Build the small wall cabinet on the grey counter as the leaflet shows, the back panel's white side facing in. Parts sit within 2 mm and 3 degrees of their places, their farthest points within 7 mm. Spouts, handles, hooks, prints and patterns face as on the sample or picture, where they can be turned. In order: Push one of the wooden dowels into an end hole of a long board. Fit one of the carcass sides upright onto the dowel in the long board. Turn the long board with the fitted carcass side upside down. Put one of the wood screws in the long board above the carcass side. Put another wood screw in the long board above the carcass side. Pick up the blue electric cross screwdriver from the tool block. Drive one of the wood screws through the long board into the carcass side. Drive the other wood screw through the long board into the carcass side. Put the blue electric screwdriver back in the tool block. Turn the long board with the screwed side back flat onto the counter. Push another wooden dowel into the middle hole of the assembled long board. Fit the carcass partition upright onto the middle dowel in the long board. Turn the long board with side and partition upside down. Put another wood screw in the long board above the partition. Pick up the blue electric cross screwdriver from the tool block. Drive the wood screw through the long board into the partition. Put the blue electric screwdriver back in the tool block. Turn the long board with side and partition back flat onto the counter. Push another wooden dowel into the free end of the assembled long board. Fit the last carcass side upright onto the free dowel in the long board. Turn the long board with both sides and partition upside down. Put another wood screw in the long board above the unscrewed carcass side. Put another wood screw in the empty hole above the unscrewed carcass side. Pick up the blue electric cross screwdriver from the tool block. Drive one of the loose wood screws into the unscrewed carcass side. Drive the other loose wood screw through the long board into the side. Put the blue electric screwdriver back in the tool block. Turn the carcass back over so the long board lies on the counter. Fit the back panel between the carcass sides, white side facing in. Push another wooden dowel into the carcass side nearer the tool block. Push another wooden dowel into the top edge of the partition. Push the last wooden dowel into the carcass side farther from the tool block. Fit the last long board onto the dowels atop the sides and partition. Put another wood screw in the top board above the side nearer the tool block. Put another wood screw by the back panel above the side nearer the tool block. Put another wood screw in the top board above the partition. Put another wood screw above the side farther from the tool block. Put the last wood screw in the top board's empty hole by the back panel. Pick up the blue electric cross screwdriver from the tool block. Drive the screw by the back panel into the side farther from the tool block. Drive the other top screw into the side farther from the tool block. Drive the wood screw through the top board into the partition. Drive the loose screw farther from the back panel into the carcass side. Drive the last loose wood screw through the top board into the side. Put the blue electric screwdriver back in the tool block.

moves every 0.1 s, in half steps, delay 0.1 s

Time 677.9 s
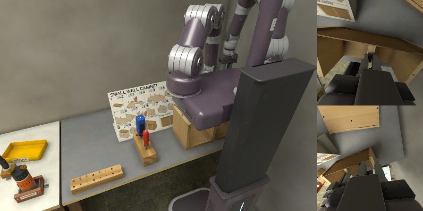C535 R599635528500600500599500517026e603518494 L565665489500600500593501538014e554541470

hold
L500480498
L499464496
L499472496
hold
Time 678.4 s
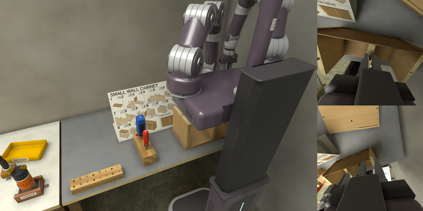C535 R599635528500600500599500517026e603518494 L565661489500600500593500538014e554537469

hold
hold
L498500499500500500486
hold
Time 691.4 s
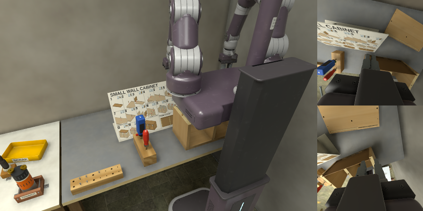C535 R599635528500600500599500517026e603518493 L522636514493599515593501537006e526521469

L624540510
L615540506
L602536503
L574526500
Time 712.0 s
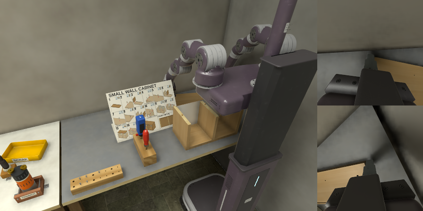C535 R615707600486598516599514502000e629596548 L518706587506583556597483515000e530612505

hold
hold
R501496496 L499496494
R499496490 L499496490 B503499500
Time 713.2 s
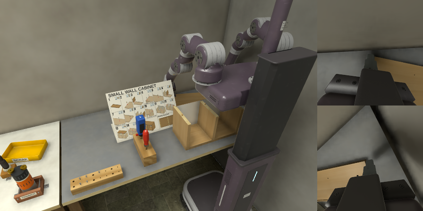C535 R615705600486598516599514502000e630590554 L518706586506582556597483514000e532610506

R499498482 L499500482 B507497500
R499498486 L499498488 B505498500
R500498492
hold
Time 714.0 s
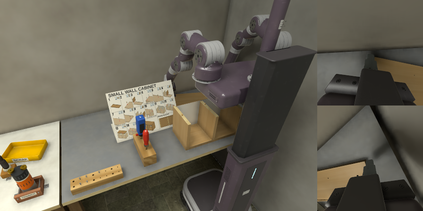C535 R615705600485598516599514502000e630589557 L518706587506582556597483514000e532609508

R502502491494500500500 L500504492487500499500
R501506489492500500500 L502506491481500497500
R501512487491500498500 L503510489477500498500
R498516490 L506514490483500498500
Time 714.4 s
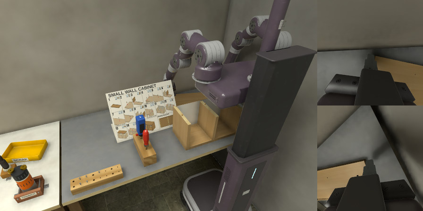C535 R616706599486598512599514501000e630590558 L518707586507587549597483516000e530605514

R492518492 L511516493492500500500
R486512493498500500500 L516512496
R484502496 L516504498
R486500495 L514500499
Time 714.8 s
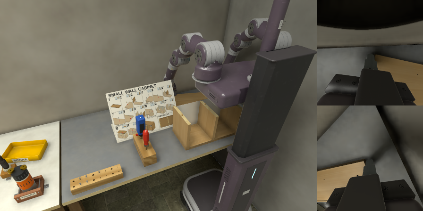C535 R614710598487599509599513501000e628593558 L520711585507591541597484517000e530604519

R487498497 L514498499500500498500
hold
R489498497500502502500 L512498499
hold
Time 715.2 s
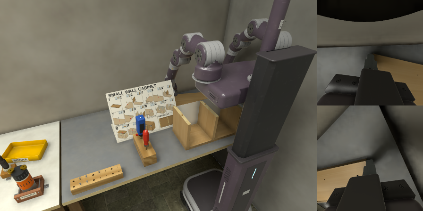C535 R613710597488599508599512501000e627593558 L521711585506591541597486518000e531604520

hold
R491492498 L512492499
R491484498497500503500 L512484499
R490470501495500503500 L512468499
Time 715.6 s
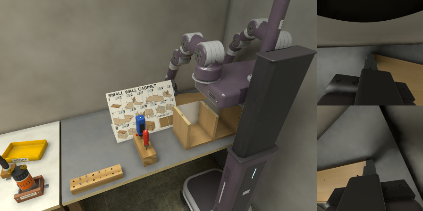C535 R613710597488599509599512500000e627593559 L521711585506591541597486518000e531603520

R488456503495500503500 L512456497499500496500
R488444509495498503500 L510444498497498495500
R486436518495496503500 L510436498496494493500
R483434523495494503500 L508436500494492493500
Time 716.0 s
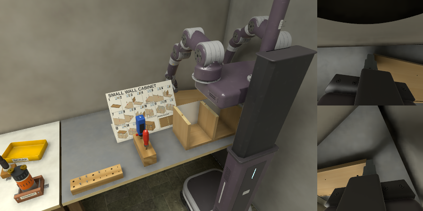C535 R612702598489599505599511502000e626585560 L521702585505591540597486519000e530594521

R482434527497494503500 L508436498495492495500
R481434532497492503500 L506432499495492495500
R479434532497490505500 L506436499497490495500
R477436533499490504500 L506438500499490494500
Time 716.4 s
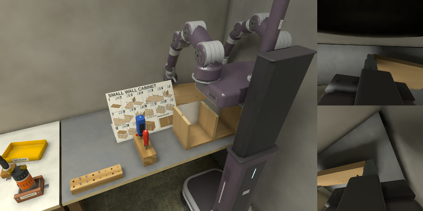C535 R611688604489599501599511507000e626576561 L520689585503593537596487526000e530579524

R477438531499490504500 L506438500499490494500
R477442524499492504500 L509442502499492494500
R480448518499494504500 L509452502499494494500
R484470508 L511470501
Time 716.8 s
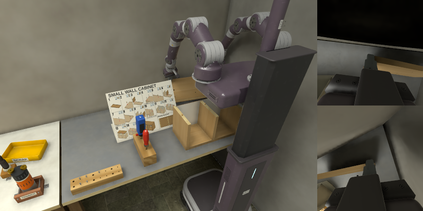C535 R608676611489599501598511515000e625570562 L519677585501593536593487534000e530566525

L511488501
R490504494 L512504497
R493510487497500503500 L513510493497500495500
R497506472495500503500 L516508482490500492500
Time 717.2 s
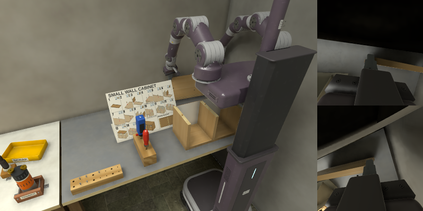C535 R607674613489599501598511516000e625570563 L519675585500594535593486535000e530564525

R501504456492500502500 L520504466483502490500
R506504443490500501500 L525506450476502487500
R507508436488500501500 L528510446474500488500
R505512439488500501500 L528514448472500488500
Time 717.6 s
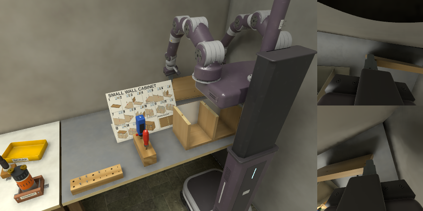C535 R609673607490599498598511516000e625567562 L520675579504597525592487537000e530561526

R503514446487500499500 L526516454475500490500
R498514461490500501500 L519514470483500492500
R495512472 L516514482490500492500
R493512481494502501500
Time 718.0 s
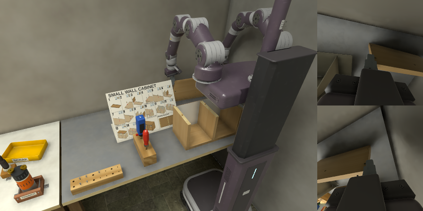C535 R612674598491599492598510516000e626564560 L523675570508599509592489539000e530561527

hold
hold
hold
R488520495 L509520504495500495500
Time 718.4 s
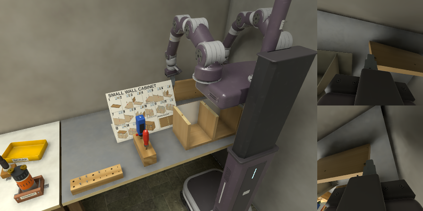C535 R612674597491599491598510515000e626564560 L524675569510599507591488539000e529561527

R488528495 L507530504488500493500
R492544485 L511546495482500492500
R495560472 L516560483479498491500
R497572455 L525572467480498493500
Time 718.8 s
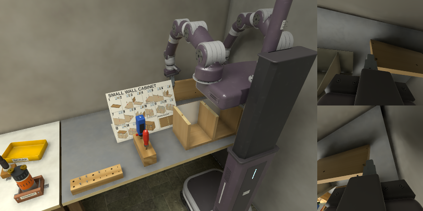C535 R613675597491599492598511515000e626565561 L523677568513599498591489539000e529566528

R496506509498500499500 L496506509500500500510
R490506525498500499500 L492504527502500501505
hold
R498506492
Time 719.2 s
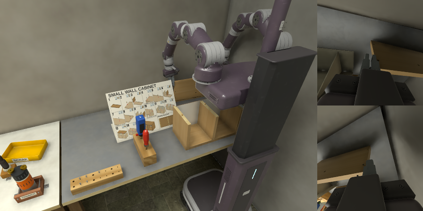C535 R612675600489599491598512516000e627565561 L522678569515599494591488540000e528569528

R504504483501500498500
R502504483
hold
hold
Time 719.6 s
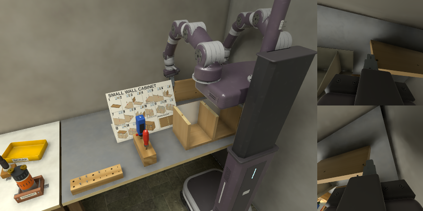C535 R613675598490599492598511516000e627564561 L523678568514599495591489540000e528568528

L501498504500498500500
R494506493 L504498501
R493506489500498498500 L508500498500496500500
R491506490 L510500499500496498500
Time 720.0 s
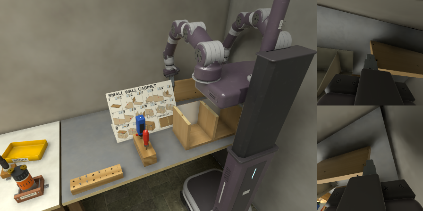C535 R613675599490599492598511516000e627564561 L523678569514599495591489540000e528567528

R487506491498498499500 L511500501500496498500
hold
hold
R487506489500500500500
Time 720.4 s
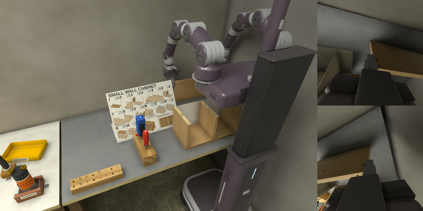C535 R613675599491599491598510517000e626565561 L523678569514599495590489542000e528568528

hold
hold
R487502491 L511494501502498500500
R486498493 L510490506504498501500
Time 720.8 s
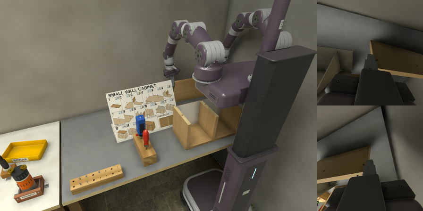C535 R613675599491599491598510518000e626565561 L523678569514599495590489542000e528568528

R484492504 L506486517513498503500
R481490515502500501500 L505484530520498505500
R480492528505502503500 L502488539525498508500
R480496534 L499494544527500508500
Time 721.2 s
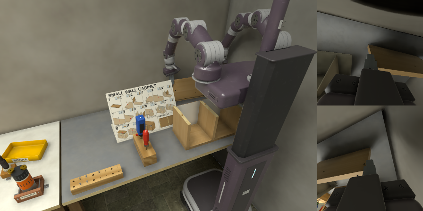C535 R611674602492599492598509518000e626565561 L522676573511599505590488541000e529564528

R481504523501502504500 L501502535522500507500
R485508508501502504500 L504510517516498504500
R493514489499502502500 L510512498506498500500
R499520471 L518512481497500497500
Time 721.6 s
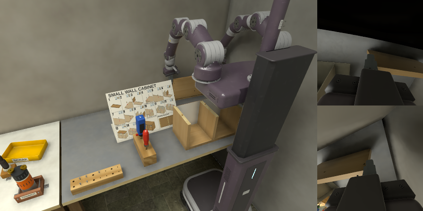C535 R610674607492600494598509518000e625569562 L520677579506598519591487539000e529564527

R503522454495502503500 L525514467491498496500
R506526443492502502500 L527518458486498495500
R507530438 L527522458484498496500
R506534441 L525524461484498496500
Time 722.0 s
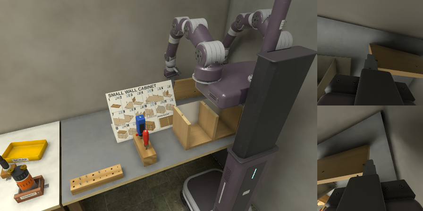C535 R612675600492600494598509518000e626566561 L522678571509599512591487540000e529563527

R502536450 L522522472489498497500
R496536466 L517518487493498498500
hold
R492532484 L512512505
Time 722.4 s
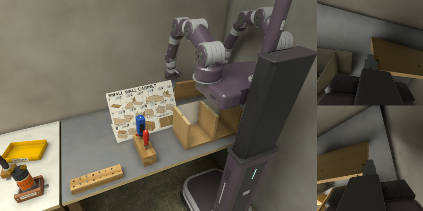C535 R614675594492600495598509518000e627563559 L524679565512599505591487540000e529564527

R490532486 L510512508498498500500
hold
hold
R490528486 L512510505498498500500
R491526482 L512510499496498499500
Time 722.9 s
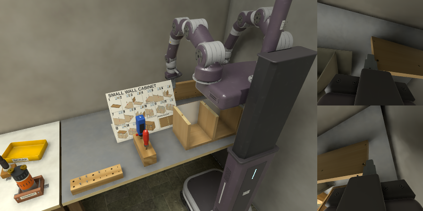C535 R614675594491599494598510518000e627563559 L524679564512599505591487540000e529564527

R495526470 L517510487494496500500
R500526459 L521512476491496498500
R503532448 L525518467491498498500
R504538441 L527522460491498498500
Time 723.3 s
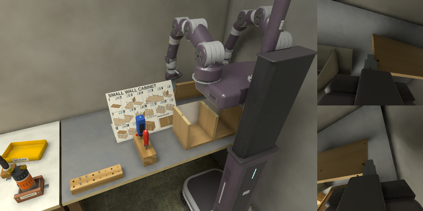C535 R616676590492600494598509519000e627561558 L526681560513599500590488541000e529564527

R506546441 L527528460491498496500
R506548451 L525530467489498497500
R503550464 L522536472489498497500
R500548469 L519538479489498497500
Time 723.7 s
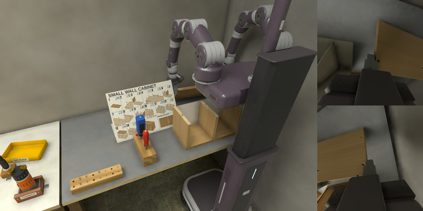C535 R618683580492599492598509518000e628563557 L528686552515599494590489542000e529567527

R498544476 L515540486
R495544479 L512540491
R493540489 L510538498502498500500
R491538496 L509534504504498501500
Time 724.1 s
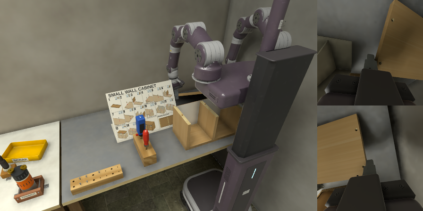C535 R619693576493599491598509518000e628571557 L530695549516598489590490542000e529575527

R491528498 L508526506
R491516498 L509514504
hold
hold
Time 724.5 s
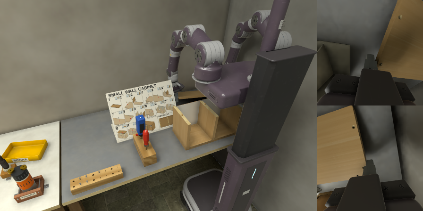C535 R619699577493599491598509518000e628577558 L530701550516598491590489542000e529580527

hold
L508500500
hold
hold
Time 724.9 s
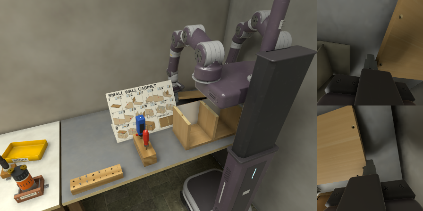C535 R619699577493599491598509517000e628577558 L530701550516598491590489542000e529580527

R493506496 L510506499
R492516494 L510516498
R492528494 L510528498
R494536493 L510536499
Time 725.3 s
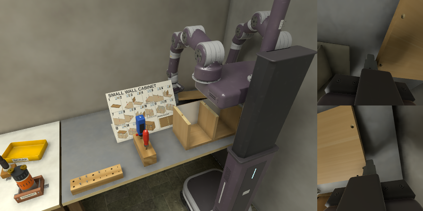C535 R619702576493599491598509518000e628579558 L530703549516598491590489542000e529582527

R494536493 L510538499
R494532493 L510532499
R492524494 L510524499
R492518494 L508516500
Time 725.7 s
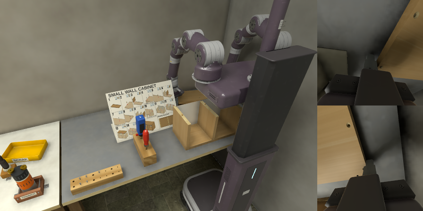C535 R620709576493599491598509518000e628587558 L530711549516598491590489542000e529590527

R495510495 L506508500
R499502496 L504502499
R504494499 L497494497
R511488501 L490488494
